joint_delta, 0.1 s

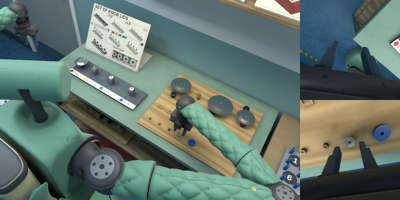R joints 102 70 -111 137 86 -80 67, 522 -300 57, 0 0 -100, -1 -100 0, 38. L joints 106 105 -94 122 93 -102 46, 450 663 184, 0 0 -100, 48 -88 0, 48. Torso joints 590. Base. Camera -149 -531 1124, 54 34 -77, 57 -82 4

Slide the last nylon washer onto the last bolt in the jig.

R498499499499498501500500 B500500500
